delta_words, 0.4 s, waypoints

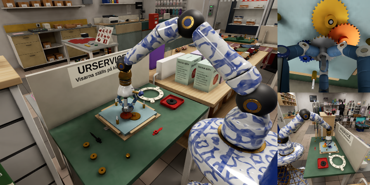R -77 493 700, -1 100 0, -87 -1 -49, 16, tips 0 -17 132, 14 8 133, -13 8 132. Base. Camera 549, -1 49 87, 100 2 0

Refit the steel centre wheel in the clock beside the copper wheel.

R right 0 tipaway 0 open 21t500489499i511507500m489507500 B500500500
